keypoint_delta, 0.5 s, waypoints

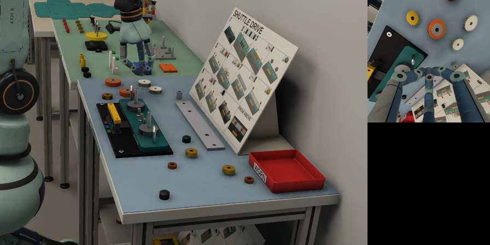R -81 526 1551, 21 98 7, 87 -22 44, 12, tips 0 -13 146, 13 7 146, -11 7 146. Base. Camera 639, 3 40 91, 100 -8 0

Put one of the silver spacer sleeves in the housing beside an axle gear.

R478509474508498503488503493t500513494i483491490m515492491 B500500500
